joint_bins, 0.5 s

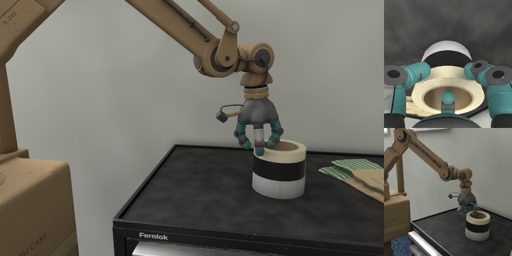R joints -30 46 126 0 83 -60, 604 333 130, 11 6 -99, 0 100 6, 51, tips 0 -37 119, 30 18 119, -31 18 119. Torso joints 291. Camera 567 -417 350, -18 96 -24, 98 18 0

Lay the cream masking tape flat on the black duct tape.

128 84 119 128 128 128 142 128 124 128 132 130 128 124 130 128 128
